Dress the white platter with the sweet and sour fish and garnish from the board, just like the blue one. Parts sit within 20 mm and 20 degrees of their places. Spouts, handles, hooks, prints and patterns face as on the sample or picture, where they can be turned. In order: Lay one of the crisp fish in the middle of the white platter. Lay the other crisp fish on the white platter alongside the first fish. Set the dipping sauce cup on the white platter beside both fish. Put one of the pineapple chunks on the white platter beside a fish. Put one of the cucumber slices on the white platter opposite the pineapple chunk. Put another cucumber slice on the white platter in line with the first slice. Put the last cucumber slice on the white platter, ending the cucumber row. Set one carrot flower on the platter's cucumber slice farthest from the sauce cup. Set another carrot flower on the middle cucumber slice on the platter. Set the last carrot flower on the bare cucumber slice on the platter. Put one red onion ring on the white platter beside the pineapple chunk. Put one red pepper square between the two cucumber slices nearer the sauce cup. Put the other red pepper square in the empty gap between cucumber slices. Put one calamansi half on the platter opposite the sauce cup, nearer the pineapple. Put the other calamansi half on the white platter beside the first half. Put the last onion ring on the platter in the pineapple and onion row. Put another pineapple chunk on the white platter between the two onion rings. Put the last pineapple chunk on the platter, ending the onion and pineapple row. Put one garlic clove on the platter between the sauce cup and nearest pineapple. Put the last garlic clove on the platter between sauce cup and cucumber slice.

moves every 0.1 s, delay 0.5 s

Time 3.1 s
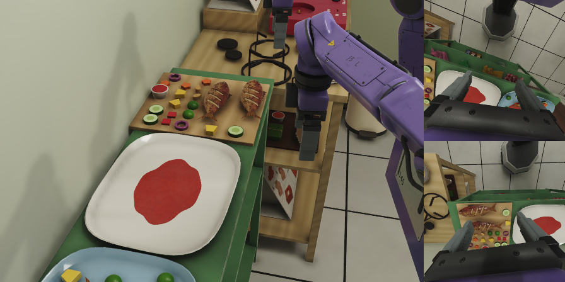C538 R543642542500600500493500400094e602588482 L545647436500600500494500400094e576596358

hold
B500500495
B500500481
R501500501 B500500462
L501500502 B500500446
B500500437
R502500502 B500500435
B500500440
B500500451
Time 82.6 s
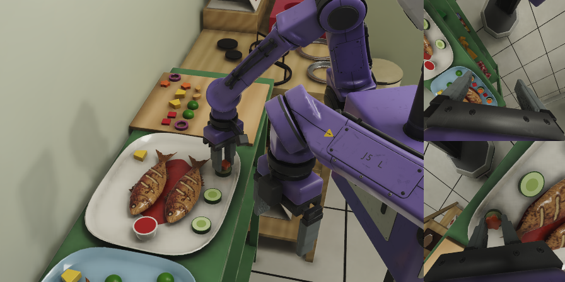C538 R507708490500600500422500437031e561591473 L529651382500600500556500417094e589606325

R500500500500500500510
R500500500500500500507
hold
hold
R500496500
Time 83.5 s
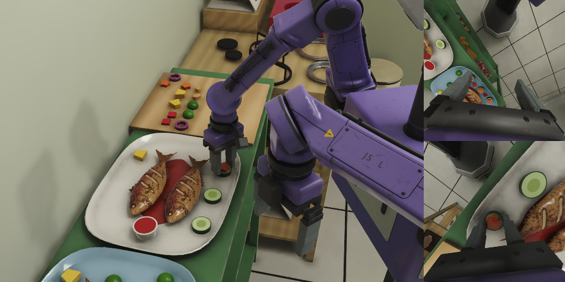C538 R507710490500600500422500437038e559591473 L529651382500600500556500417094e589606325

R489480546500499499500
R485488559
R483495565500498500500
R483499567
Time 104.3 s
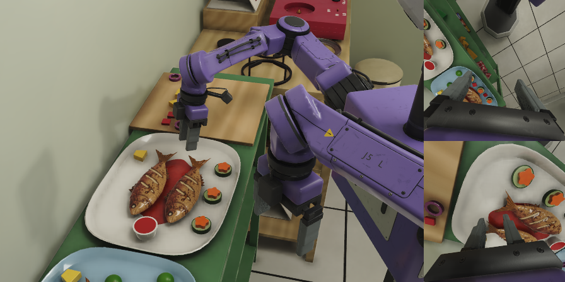C538 R483698504488599494542500409038e555649559 L529651382500600500556500417094e589605325

R495510529502500498500
R497509518
hold
hold
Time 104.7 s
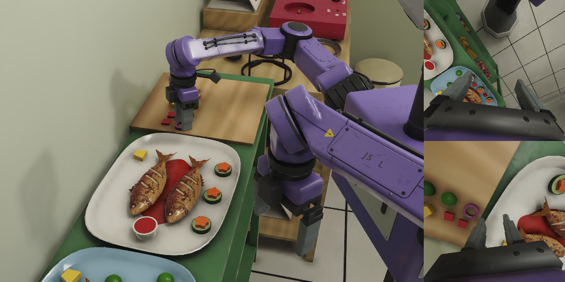C538 R479699526497600498544499410038e557653561 L529651382500600500556500417094e589605325

hold
R500500500500500500510
R500505501
R500510502
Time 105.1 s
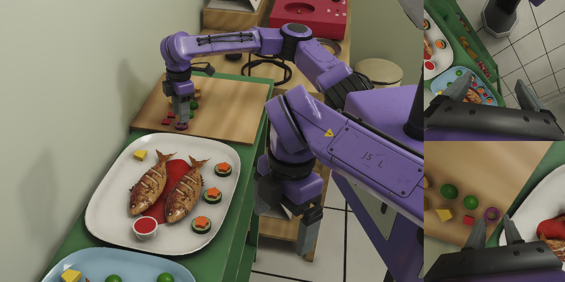C538 R477702538500600500544500410038e558654561 L529651382500600500556500417094e589605325

R501516502
R501518502
R501517501
R500513501
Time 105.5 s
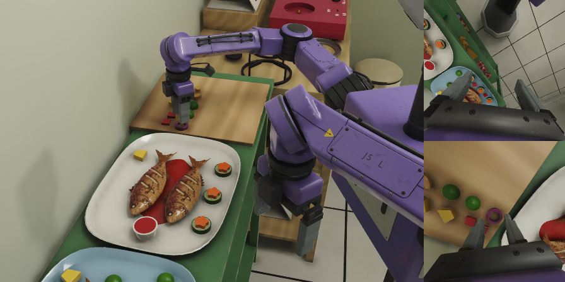C538 R477703538500600500544500410048e558654561 L529651382500600500556500417094e589605325

R500507500
hold
hold
hold
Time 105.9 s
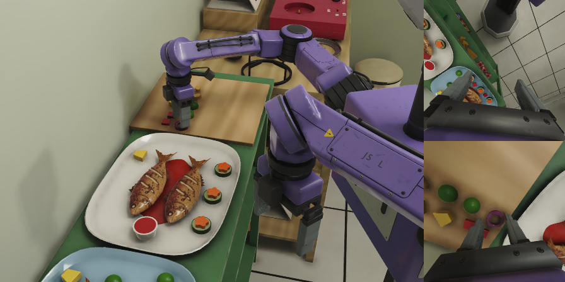C538 R477708539500600500544500410048e558655561 L529651382500600500556500417094e589605325

R500500500500500500497
R500500500500500500496
hold
R500500500500500500497
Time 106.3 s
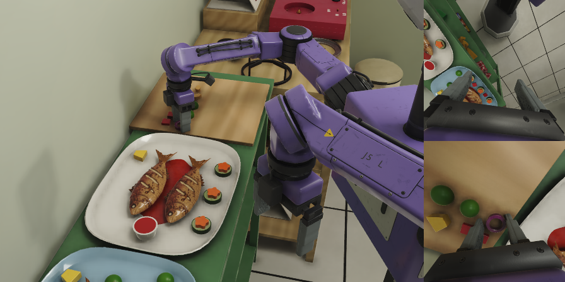C538 R477711539500600500544500410048e558655561 L529651382500600500556500417094e589605325

hold
R500499500500500500497
hold
hold
hold
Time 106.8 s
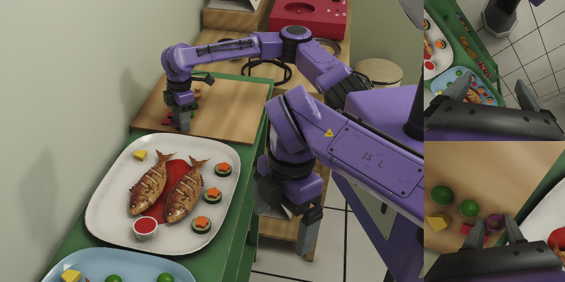C538 R477711539500600500544500410041e558655561 L529651382500600500556500417094e589605325

hold
R500497500
R500490500
R498481497
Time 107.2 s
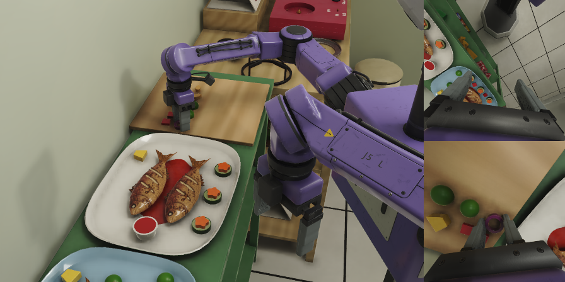C538 R477711539500600500544500410039e558655561 L529651382500600500556500417094e589605325

R495473491
R487472480500499500500
R478476466e473467485
R470483455500498500500
R466491448500498500500
R465496446500497500500
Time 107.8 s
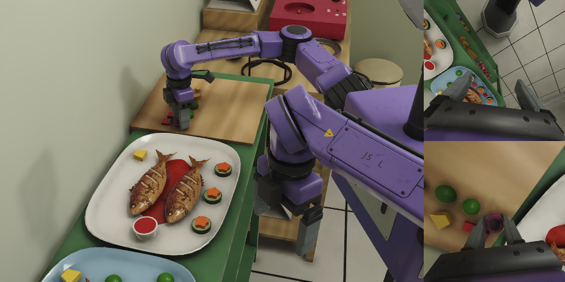C538 R477707539500600500544500410039e557654561 L529651382500600500556500417094e589605325

R465499446
R465501447499497501500
R464503447e460490458
R466509450499498501500e463498459
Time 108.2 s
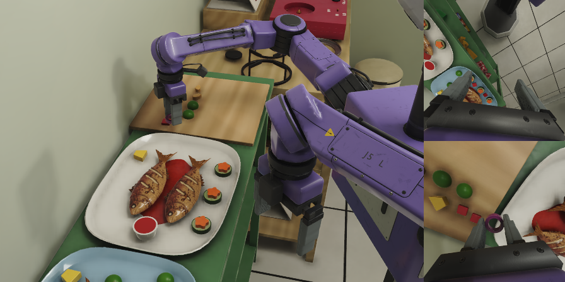C538 R471699529500600500545500411039e550644556 L529651382500600500556500417094e589606325

R469516454500498501500e467504461
R477524466
R487530481
R495530494
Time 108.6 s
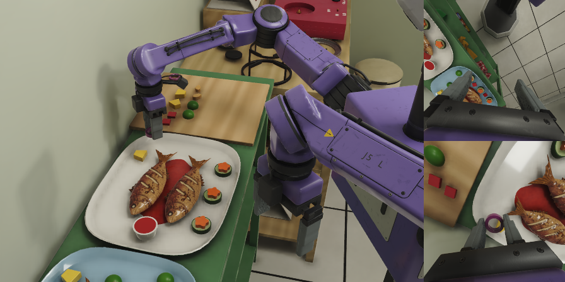C538 R457698508500600500548500412039e532633539 L529651382500600500556500417094e589606325

R500525500
R500516502
hold
R500503500
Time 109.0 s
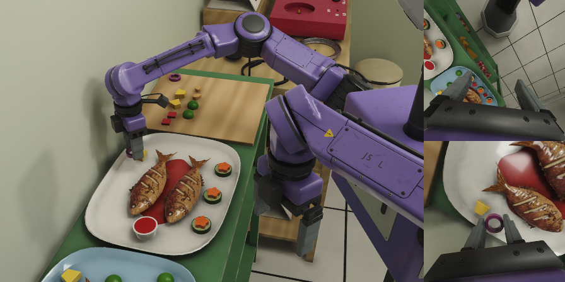C538 R447704493500600501550500413039e522635527 L529651382500600500556500417094e589605325

hold
hold
hold
hold
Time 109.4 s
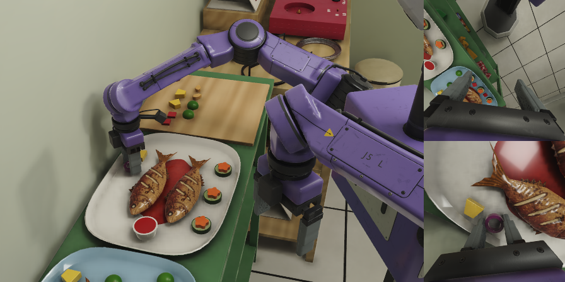C538 R447712493500600500550500413039e521637527 L529651382500600500556500417094e589605325

R500499500500500500508
hold
R500498500
R500493500
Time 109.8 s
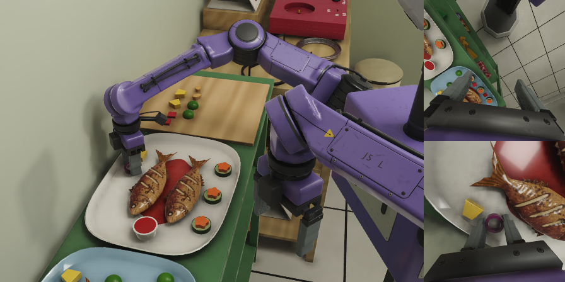C538 R447713493500600500550500413039e521637527 L529651382500600500556500417094e589605325

R500486501
R501475503
R504468508500497500500
R510469524500489500500e515495520
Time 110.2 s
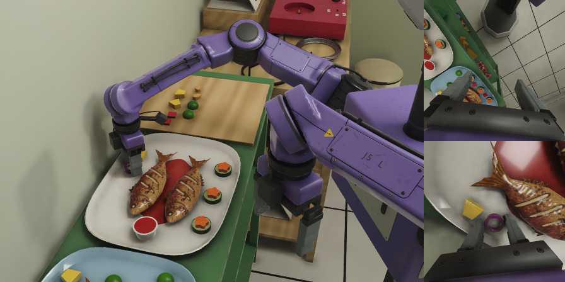C538 R447712493500600500550500413047e521637527 L529651382500600500556500417094e589605325

R516476540500480499500e523502532
R521486554500472499500
R522493559500468500500
R523498560500466500500
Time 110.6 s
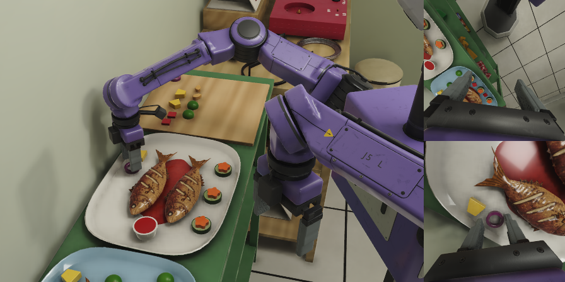C538 R447707493499600500550500413047e522636527 L529651382500600500556500417094e589605325

R523500559500466500500
R522501557501467499500
R521503555501469499500
R519505548501474499500
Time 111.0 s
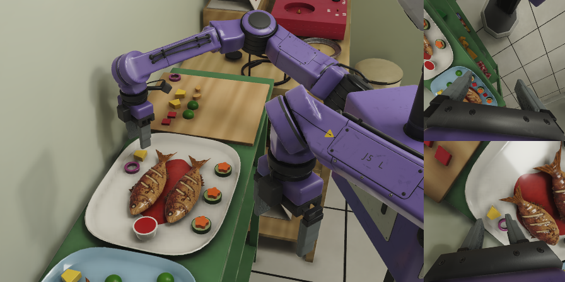C538 R452699507500600500570500428047e529635536 L529651382500600500556500417094e589605325

R516507541500479500500
R511509529500486500500
R507510519
R504507510501497500500
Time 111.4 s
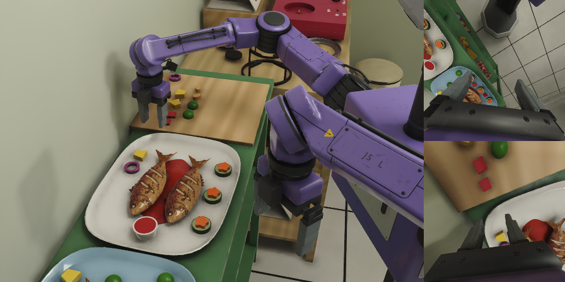C538 R460699530500600500594500466047e542642551 L529651382500600500556500417094e589605325

hold
hold
hold
R500505501500500500485
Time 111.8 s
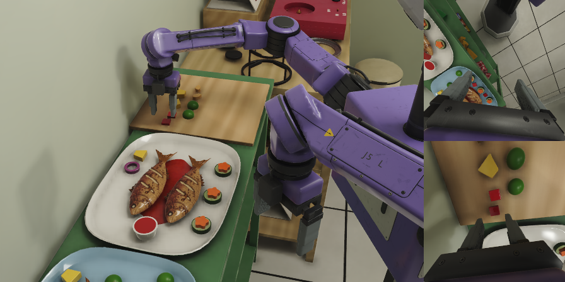C538 R465702542500600499599500486047e548647556 L529651382500600500556500417094e589605325

R500510502
R501516503
R501519503500499500500
R501517501
R500513500
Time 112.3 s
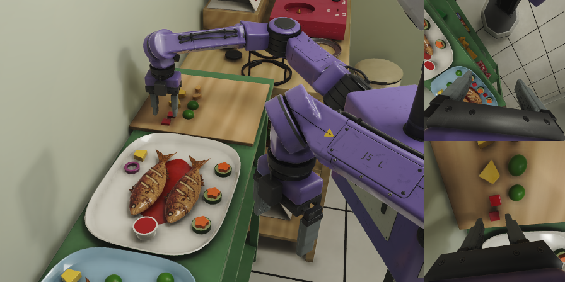C538 R465703543500600500599500487047e548648556 L529651382500600500556500417094e589605325

R500507500
hold
hold
hold
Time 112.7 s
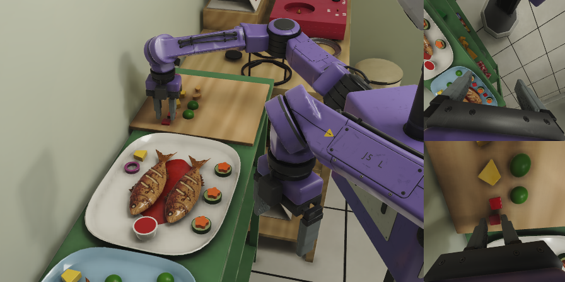C538 R465708544500600500599500487032e548649556 L529651382500600500556500417094e589605325

R500500500500500500497
hold
R500500500500500500497
hold
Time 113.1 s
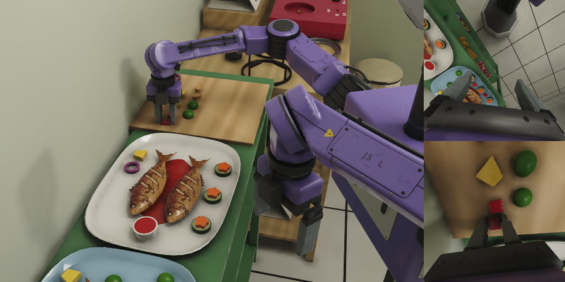C538 R465711544500600500599500487032e548649556 L529651382500600500556500417094e589605325

R500499500500500500497
hold
hold
hold
hold
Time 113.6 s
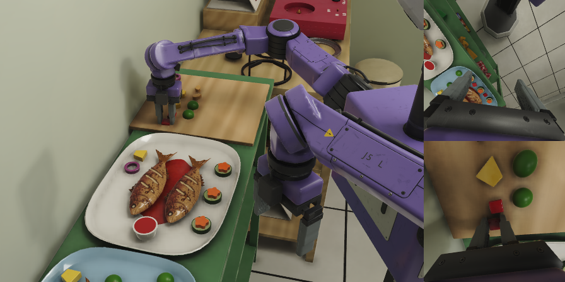C538 R465711544500600500599500487026e548649556 L529651382500600500556500417094e589605325

hold
R501496500
R501490500
R502481494
R505474485500501500500e502499501
R510472470
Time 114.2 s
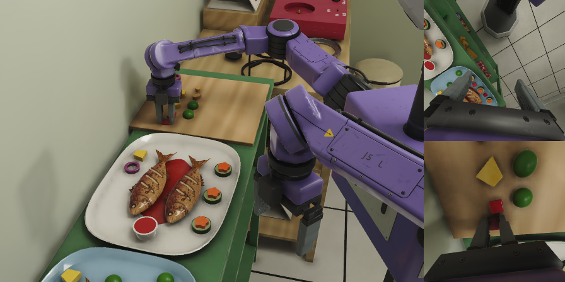C538 R465711544500600500599500487024e548649556 L529651382500600500556500417094e589605325

R515476455500502500500
R518483444500502500500
R520490438500503499500
R521496436500503499500
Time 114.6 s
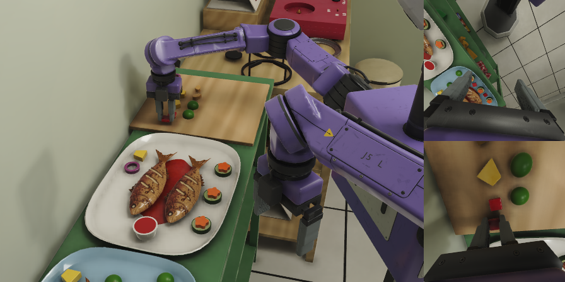C538 R466705542499600500599500487024e549649557 L529651382500600500556500417094e589605325

R522499436500503499500
R522500436499503499500
R522500436499503500500e485487489
R521500436499503500500e482485486
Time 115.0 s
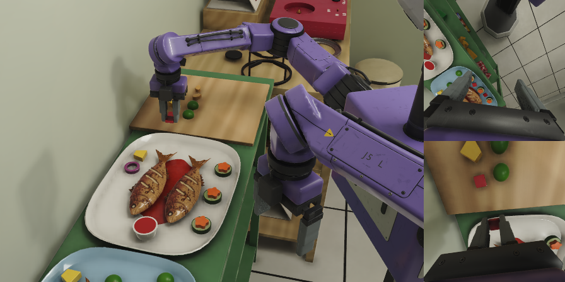C538 R471699528499600500599501485024e550648557 L529651382500600500556500417094e589606325

R521501435499503500500e479483482
R521501435e477479478
R522501435500503499500e475477474
R522502435500503499500
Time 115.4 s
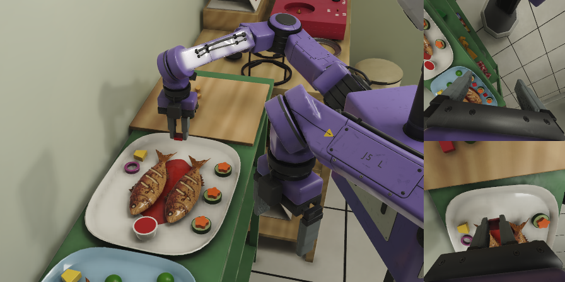C538 R480698503500600500598501481024e546643554 L529651382500600500556500417094e589605325

R522504435499503500500
R521508438499502500500
R519514442499502500500e474487462
R515522455
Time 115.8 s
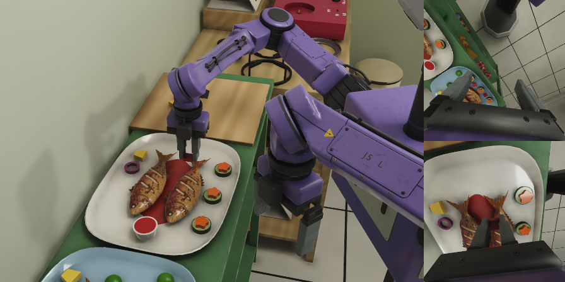C538 R487698481499600501598501478024e539636547 L529651382500600500556500417094e589605325

R509531473
R504532489
R501527498
R500518500
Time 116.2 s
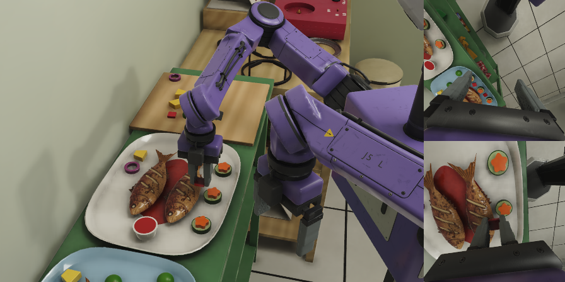C538 R494699462499600501597501475024e532630537 L529651382500600500556500417094e589605325

hold
hold
hold
hold
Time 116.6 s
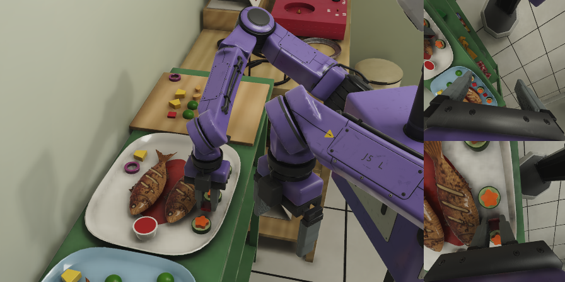C538 R497710453500600501597500474024e525630528 L529651382500600500556500417094e589606325

hold
R500500500500500500507
hold
hold
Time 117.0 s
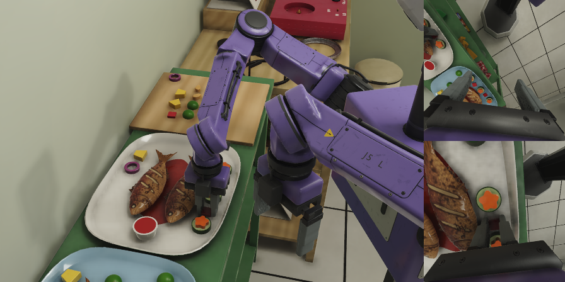C538 R497712453500600500597500474024e524631528 L529651382500600500556500417094e589606325

hold
R500496500
R500489500
R499479503e506495506
R498469507e510493510
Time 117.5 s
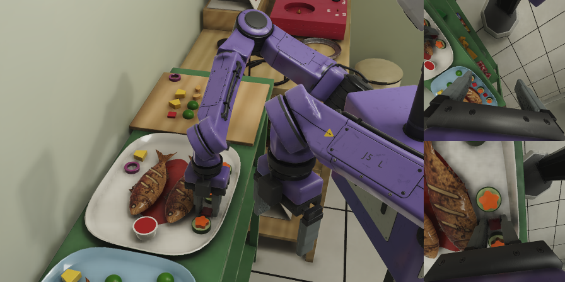C538 R497712453500600500597500474031e524631528 L529651382500600500556500417094e589606325

R496467519
R491473537500499500500
R487483553500498500500
R484491562500497499500e529521541
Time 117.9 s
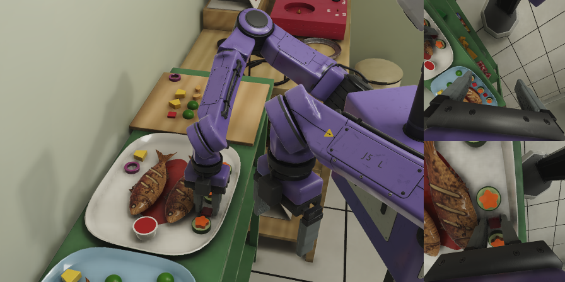C538 R497709453500600500597500474031e525630528 L529651382500600500556500417094e589606325

R483496565
R483499565501497500500
R483501565501497500500
R484501565501497500500
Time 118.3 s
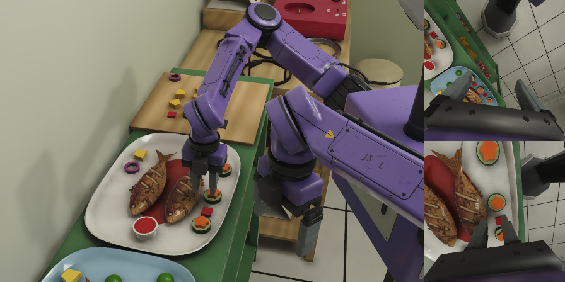C538 R495700461499600500597501475031e530629534 L529651382500600500556500417094e589606325

R484501565501497500500
R483501565501497500500
R483501565501497500500
R483501566501497500500
